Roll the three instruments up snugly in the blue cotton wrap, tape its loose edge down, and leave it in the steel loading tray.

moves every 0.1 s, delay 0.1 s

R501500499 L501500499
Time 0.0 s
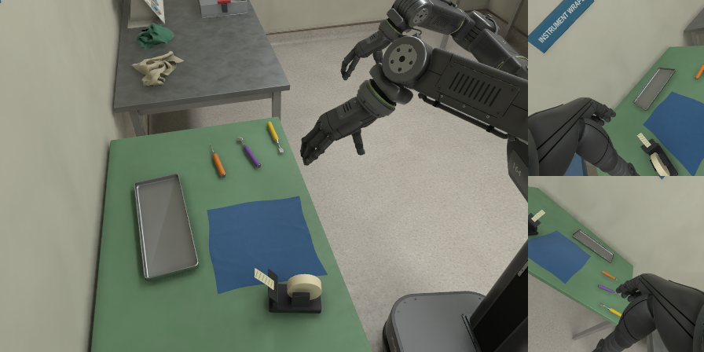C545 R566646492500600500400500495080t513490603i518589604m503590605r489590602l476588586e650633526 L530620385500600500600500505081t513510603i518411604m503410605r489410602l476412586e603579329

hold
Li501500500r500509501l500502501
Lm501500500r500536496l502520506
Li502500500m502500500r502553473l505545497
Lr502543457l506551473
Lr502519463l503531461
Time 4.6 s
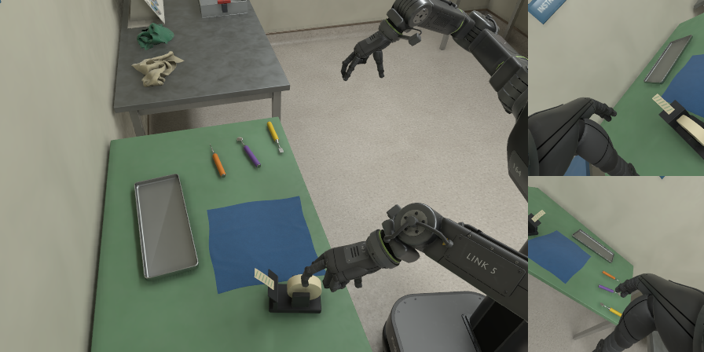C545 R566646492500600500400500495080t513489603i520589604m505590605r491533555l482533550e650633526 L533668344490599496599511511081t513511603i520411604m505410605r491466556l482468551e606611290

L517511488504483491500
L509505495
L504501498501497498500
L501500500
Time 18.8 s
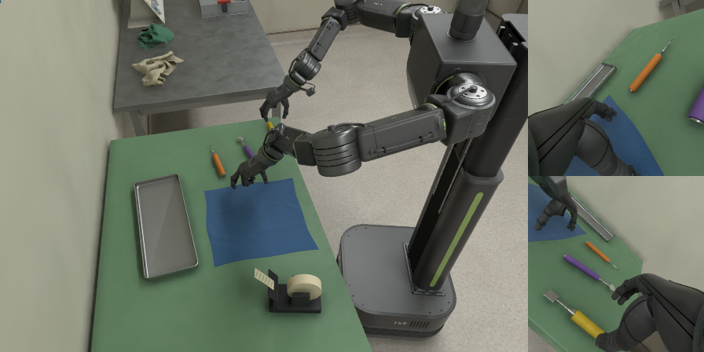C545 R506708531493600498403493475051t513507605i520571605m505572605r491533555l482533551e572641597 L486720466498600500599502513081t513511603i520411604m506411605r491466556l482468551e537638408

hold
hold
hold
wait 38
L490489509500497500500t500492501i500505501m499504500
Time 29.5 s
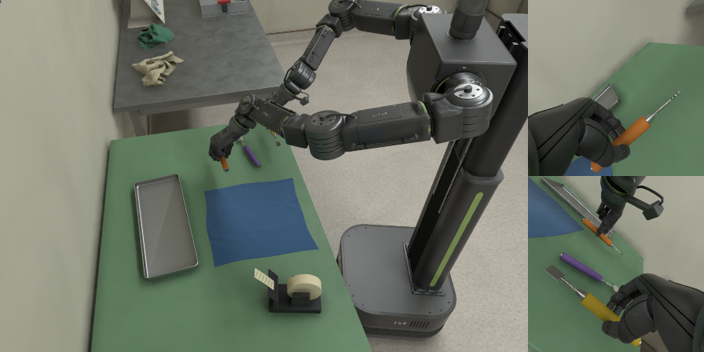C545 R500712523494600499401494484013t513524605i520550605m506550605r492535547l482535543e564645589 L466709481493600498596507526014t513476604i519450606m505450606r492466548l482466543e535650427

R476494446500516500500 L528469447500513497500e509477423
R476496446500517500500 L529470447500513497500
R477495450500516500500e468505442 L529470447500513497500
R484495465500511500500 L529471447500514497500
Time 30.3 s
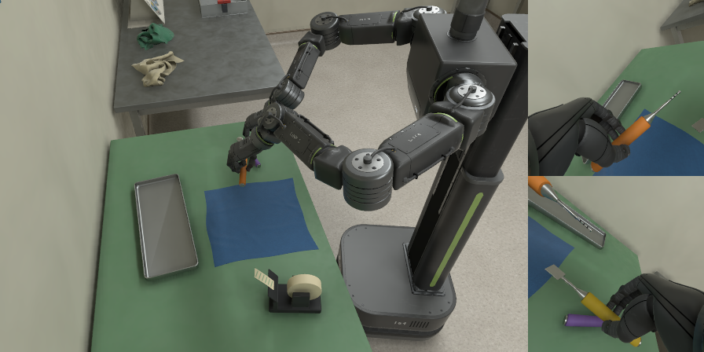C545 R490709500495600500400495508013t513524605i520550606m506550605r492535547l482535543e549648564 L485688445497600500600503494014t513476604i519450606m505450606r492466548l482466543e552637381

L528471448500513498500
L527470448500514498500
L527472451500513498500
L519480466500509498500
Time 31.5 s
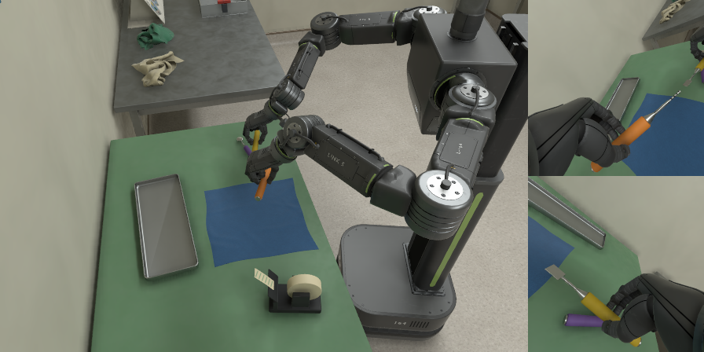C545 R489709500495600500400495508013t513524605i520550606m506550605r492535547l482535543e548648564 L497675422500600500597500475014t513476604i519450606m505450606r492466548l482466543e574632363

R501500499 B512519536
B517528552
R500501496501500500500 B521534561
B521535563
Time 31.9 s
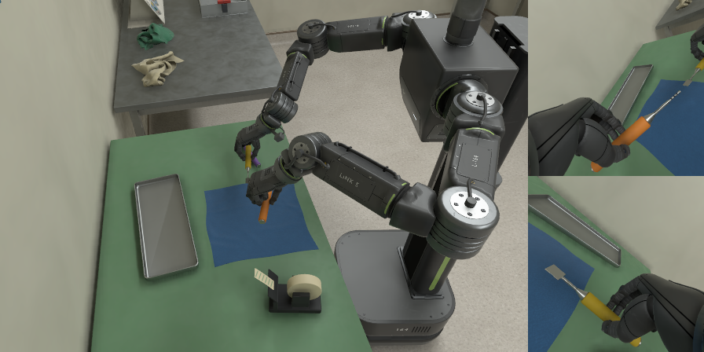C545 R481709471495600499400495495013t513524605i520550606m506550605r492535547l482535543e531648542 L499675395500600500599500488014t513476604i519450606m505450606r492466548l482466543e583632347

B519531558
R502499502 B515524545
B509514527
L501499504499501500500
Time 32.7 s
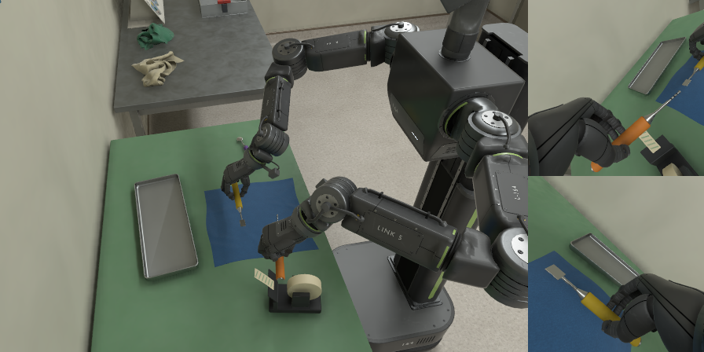C545 R477709441495600499402495481013t513524605i520550606m506550605r492535547l482535543e517648518 L505675369500600500600500501014t513476604i519450606m505450606r492466548l482466543e594632332

hold
hold
hold
hold
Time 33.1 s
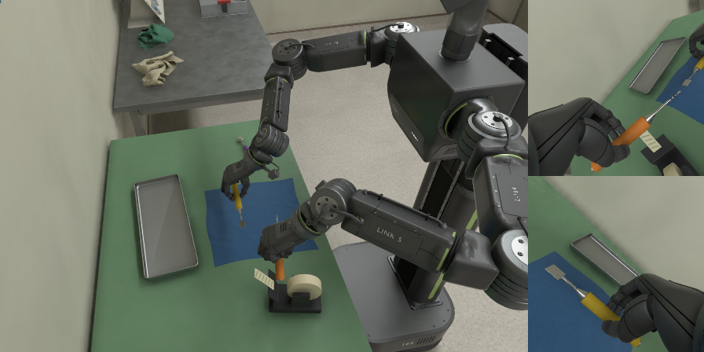C545 R477709441495600499402495481013t513524605i520550606m506550605r492535547l482535543e517648518 L505675368500600500600500501014t513476604i519450606m505450606r492466548l482466543e594632331

hold
R500516500
R499530499
R499536499
R499531499
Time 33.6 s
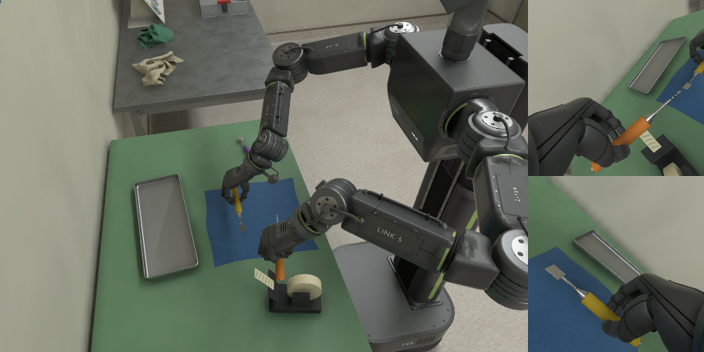C545 R477717440495600499402495481013t513524605i520550606m506550605r492535547l482535543e518652516 L505675368500600500600500501014t513476604i519450606m505450606r492466548l482466543e594632331

R500524500
R501520501
R501513501e501504496
R501506501
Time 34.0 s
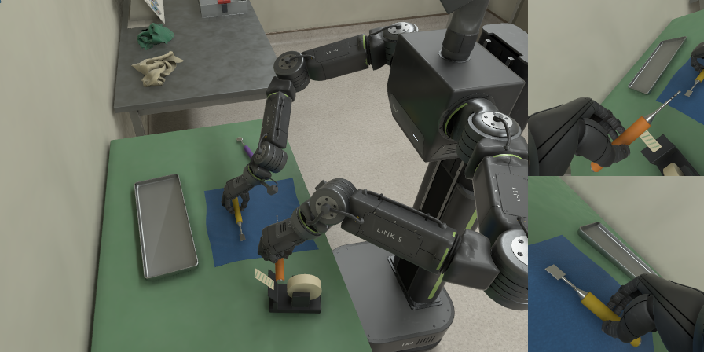C545 R477724440495600499402495481013t513524605i520550606m506550605r492535547l482535543e519656515 L505675368500600500600500501014t513476604i519450606m505450606r492466548l482466543e594632331

hold
hold
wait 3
Rt501506498i499497499m499497499 Lt500489496r500499499l500499499
Rt499500500i500499500m500499500
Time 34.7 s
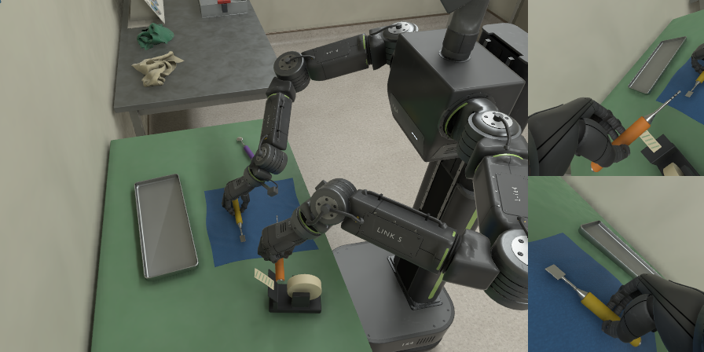C545 R477725440495600499402495481013t513524605i520550606m506550605r492535547l482535543e519656515 L505675368500600500600500501014t513476604i519450606m505450606r492466548l482466543e594632331

Rt500499500i500501500m500501500
Rt500499500i500502500m500502500
Rt500499500i500503500m500503500
Rt500498500i500503500m500503500
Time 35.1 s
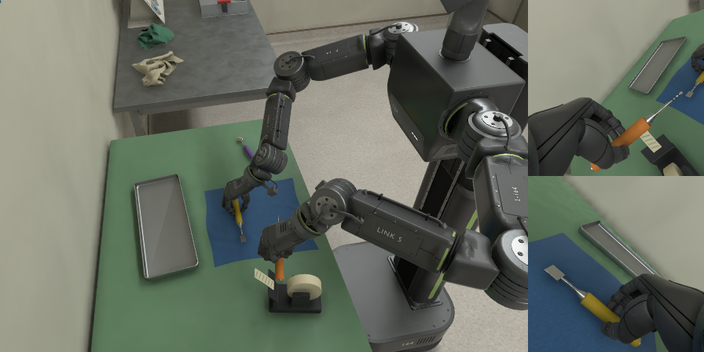C545 R477724440495600499402495481018t513521605i520552606m506552606r492535547l482535543e519656515 L505675368500600500600500501014t512476604i519451606m505450605r492465547l482465542e594632331

Rt500493500i500510500m500509500r500499502l500499502
Rt500488500i500514500m500514500r500499505l501498503
Rt500486500i500516500m500516500r500499504l501499504
Rt500491499
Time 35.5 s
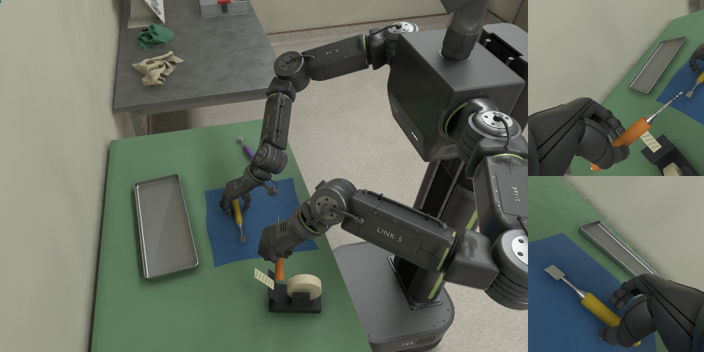C545 R476724440495600499402495481042t513511605i520566606m506566606r492534551l482533546e519656515 L505675368500600500600500501014t512476604i519451606m505450605r492465547l482465542e594632331

Rr500501503l500500501
Rt500499500r500500503l500500501
Rr500500503l500500501
Rl500500501
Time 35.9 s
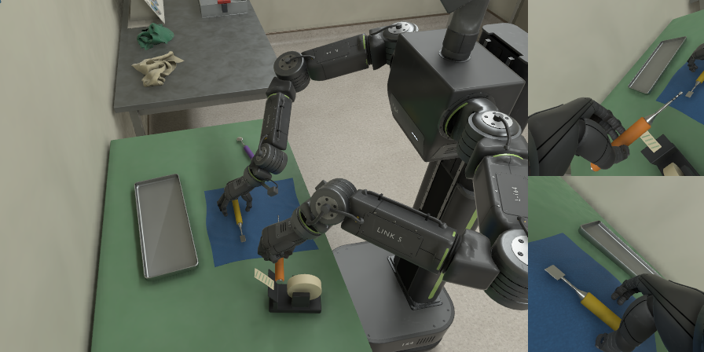C545 R476724440495600499402495481052t513506605i520571606m506571606r492534554l482533548e519656515 L505675368500600500600500501014t512476604i519451606m505450605r492465547l482465542e594632331

R501495500r500500501l500500501 L500510506500499500500
R501483500l500500501 L497527516500496501500
R501472506l500500501 L493534531500495502500
R503464516500498500500l500500501 L488526547500495502500
R506464531500496500500 L486513558500496502500
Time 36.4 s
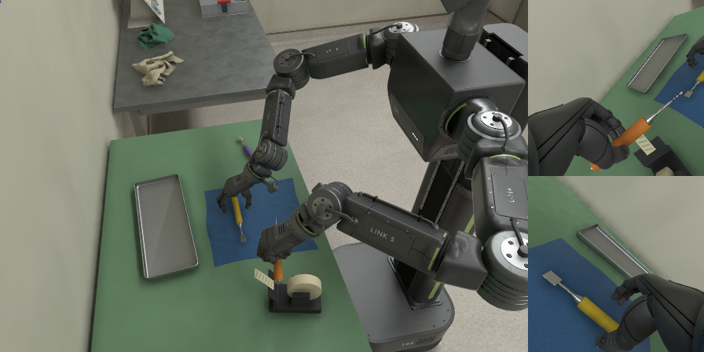C545 R477718441495600499402495481052t513507605i520571606m506571606r492534555l482533549e518652518 L503684374499600500600501505014t512476604i519451606m505450605r492465547l482465542e587636333

R508467545500494500500e505475551 L484504563500497501500
R510475556500493500500e512477560 L484501564500497501500e448503527
R511484561500492500500e519481563 L484500563500497501500e447501533
R512491564500492500500e526486564 L484500563500497501500e449490537
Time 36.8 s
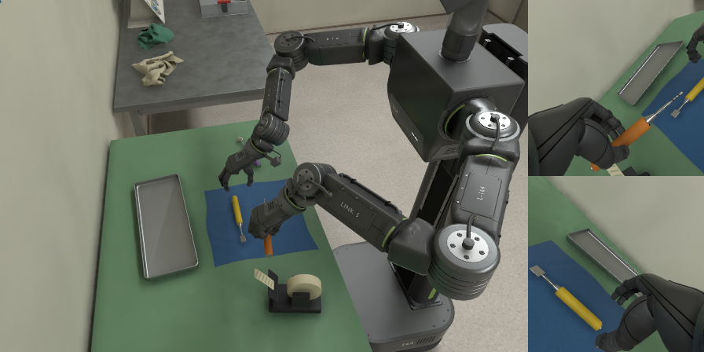C545 R479707456494600499403494475052t513507605i520571606m506571606r492534555l482533549e521644538 L497685395498600500600502509014t512476604i519451606m505450605r492465547l482465542e569637342

R512497565500492500500e532489562 L485502563500497501500t502488498m500506497r499499500e449481542
R512501566500491500500e537490559 L485509560500497501500e452477546
R512504565500491500500 L486521555500497502500e458488547
R512508565500491500500 L489535545500497502500e465500544
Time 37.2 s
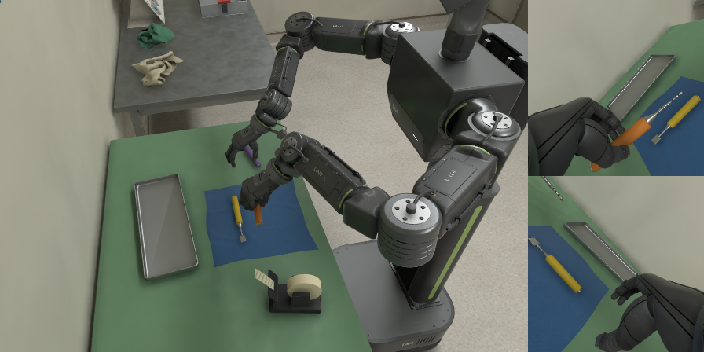C545 R482706479493600498407493465052t513507605i520571606m506571606r492534555l482533549e533641559 L491687417497600500599503513014t513477605i519451606m505451605r491464547l482465542e552631357

R512512563500492500500 L493548533500497502500e474514538
R510512552500494500500 L496557521500497501500e482525530
R507508531500496500500 L498563512500498501500e489535523
L499560506500498501500e494537518
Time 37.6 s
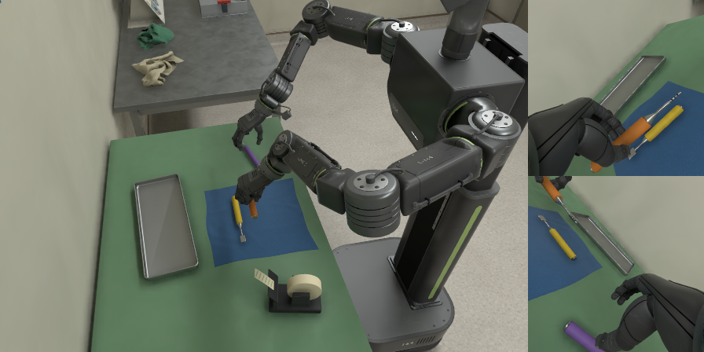C545 R486709499493600497410493456052t513507605i520571606m506571606r492534555l482533549e546639571 L488703429496600499598504517014t513477605i519451606m505451605r491464547l482465542e545638369

L500550503e498531512
L501540501e500523508
L502531500
L501522499
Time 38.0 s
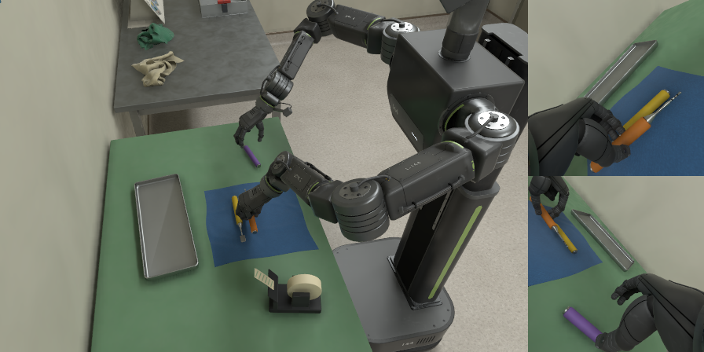C545 R486710501493600497411493455052t513507605i520571606m506571606r492534555l482533549e547639572 L487720430495600499598505518014t513477605i519451606m505451605r491464547l482465542e544647373

hold
hold
hold
hold
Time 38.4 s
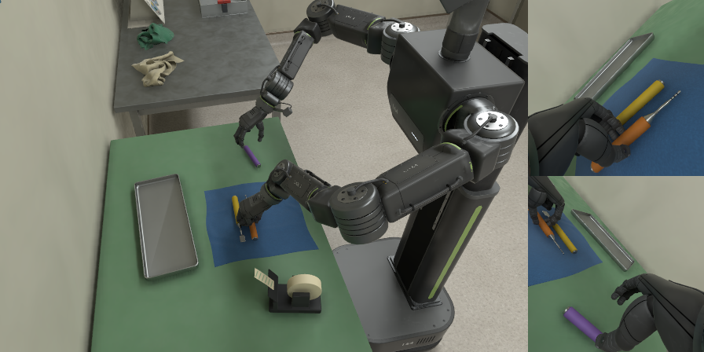C545 R486710501494600497411493455052t513507605i520571606m506571606r492534555l482533549e547639572 L487724430495600499598505518014t513477605i519451606m505451605r491464547l482465542e544649373

R501510503t500504500i500496500m500495500 Lt500494498i500503499m500502499
R501520505 L501499500t499500500i500501500m500501500
R501526506500501500500t500504500m500494500 L501489500t500501500i500499500m500499500
R501526505t500504500i500495500m500494500 L500478499500501500500t500501500i500498500m500498500
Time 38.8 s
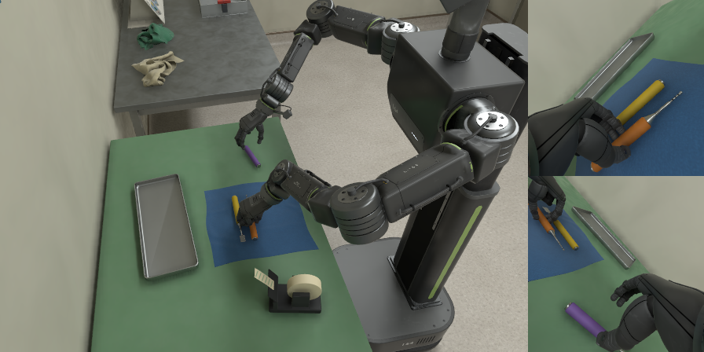C545 R486714502494600497411493456045t513510605i520568606m506567606r492534555l482533549e547640571 L487724430495600499598505518016t513478605i520450606m505450605r491464547l482465542e544649373

R502524503t500504500i500494500m500494500 L496470495500505498500t500502500i500497500m500497500
R502522502t500504500i500494500m500494500 L492470490499511495500t500502500i500497500m500497500
R501518501t500504500i500493500m500494500 L488477485498516493500t500502500i500493500m500494500r500501503l500501503e503473487
R501514500t500505500i500493500m500494500 L485484482498520492500t500500499
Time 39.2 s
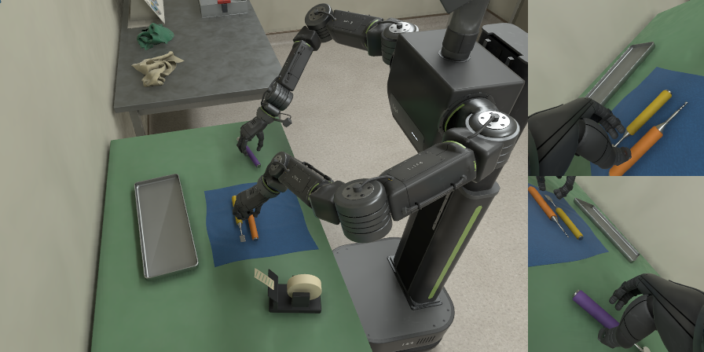C545 R486723503494600497410493456032t513515605i520560606m506559606r492534555l482533549e546645570 L485714427499600498600501507022t512480605i520446606m505446605r491464548l481465543e545641369

R501509499t500505500i500493500m500494500 L484491481499521492500t500499500i500496500r500501506l501502505
Rt500505500i500493500m500494500 L483494481499521491500l500500503
Rt500505499i499493499m500493499 L483497481499521492500t500499500i500500499l500500502
Rt500506499i499493499m500493499 L482498481498521492500r500500502l500500501
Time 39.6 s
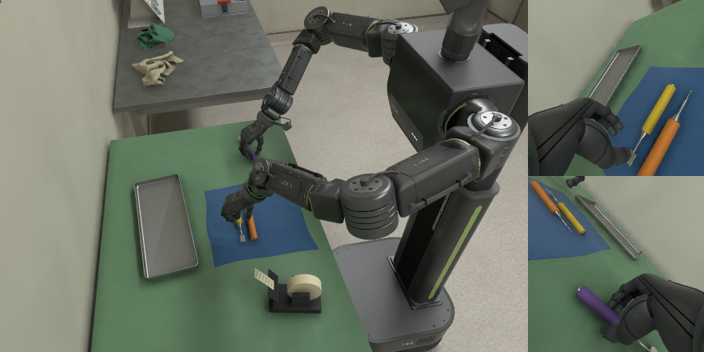C545 R486725503494600497410493456018t513521605i520551606m506551606r492534555l482533549e545646570 L479711421509599496598490482025t513480605i520442606m505442605r491465553l481466548e546636367

Rt500505500i500494500m500494500 L482500481498521492500
R500501500t500501500i500499500m500499500 L482500481498521493500l501500501
Rt500506499i499498499m499498498 L485501483499522495500r500500501
Rt501511497i499496498m499496497r500500498l501500498 L487502484500523498500
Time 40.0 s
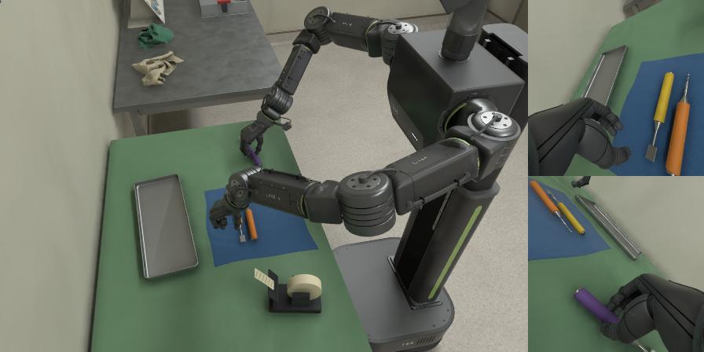C545 R486725503494600497410493456015t513521605i520549606m506549606r492534555l482533549e545646570 L473711414516598490589481459024t513479604i520442605m505442605r491466555l482466549e545638369

Rt501513496i499495498m499495497 L490504487500523502500r500501501l500500501e500511502
Rt501512497r500500497 L492504488500523505500
Rt501513497i499493498m500493498l500500498 L493504490501522507500l500501501
Rr500500498 L495505491502521508500
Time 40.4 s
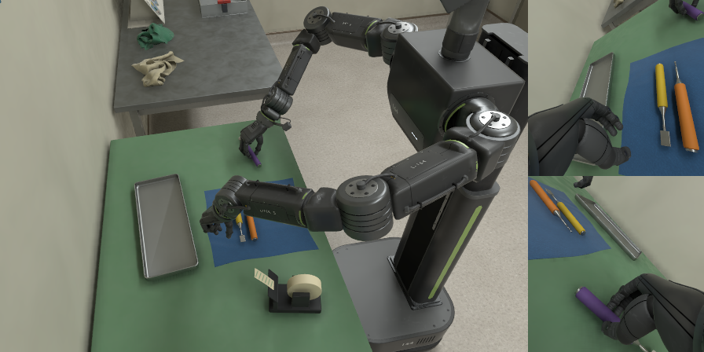C545 R486725503494600497410493456013t513523604i520549605m505549605r492534552l482533547e545646569 L469712410510599487575484436024t513479604i520442605m505442605r491466556l482467550e545642369

Rt500512497r500500498l500500498 L496506492502521509500
L497506492502521510500
Rr499500498l500501498 L497506493503520511500
L497506493503520511500
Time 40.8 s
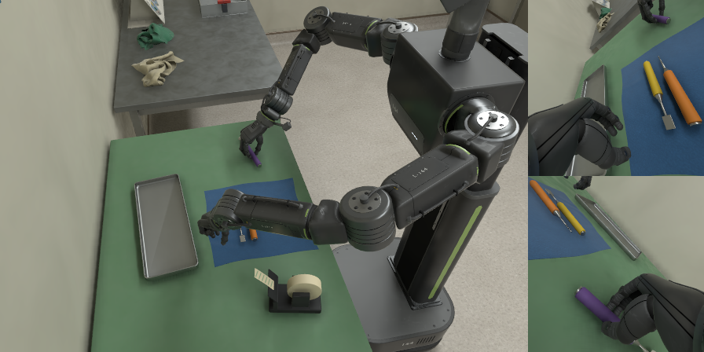C545 R486725503494600497410493456013t513523604i520549606m506548606r492534550l482534545e545646569 L467714407496599490558494419024t513479604i520442605m505442605r491466556l482467550e547648367

Rr500501498l500501498 L497506493503520511500
L497506493503521510500
L497506493503520510500
L498506493503519510500
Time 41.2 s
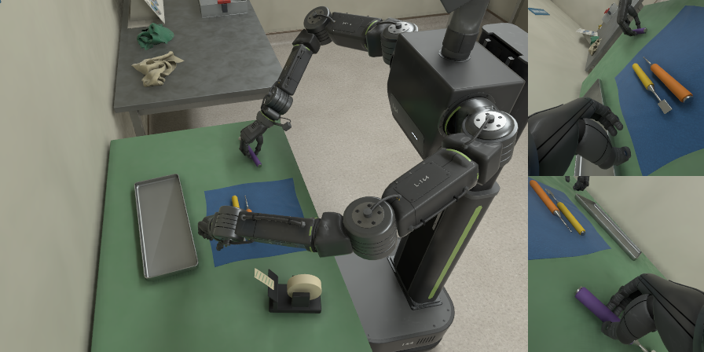C545 R486725503494600497410493456013t513523604i520549606m506548606r492535548l482535543e545646569 L465716405481598496537503407024t513479604i520442605m505442605r491466556l482467550e549654367

Rr499501499 L499505495502513508500
L500502498501507504500
hold
hold
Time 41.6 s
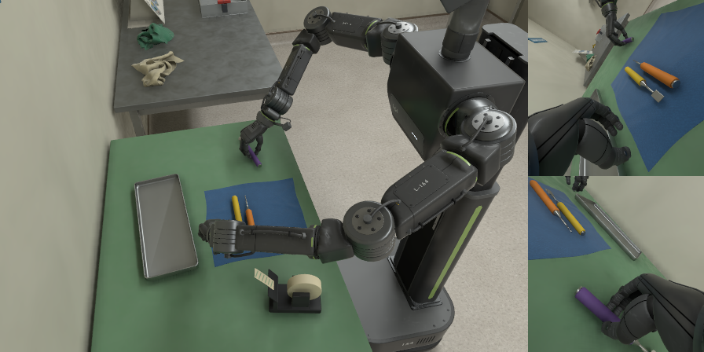C545 R486725503494600497410493456013t513523604i520549606m506548606r491536547l482535543e545646569 L465717404475597501525507404024t513479604i520442605m505442605r491466556l482467550e549657368

hold
R501489500
R502477498
R503466487500501500500
